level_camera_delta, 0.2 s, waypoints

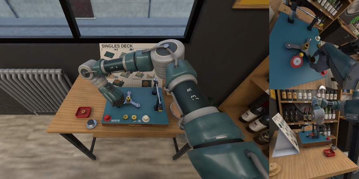R -91 463 348, 1 100 1, 88 0 -48, 10, tips 14 30 124, 15 64 125, 7 45 63, -10 43 56, -22 42 51. Base. Camera 1346, 0 71 70, 100 0 0

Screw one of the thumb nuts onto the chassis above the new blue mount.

R500500501500552500490t503513497i502487497m500500500r500500500l500500500 B500500500
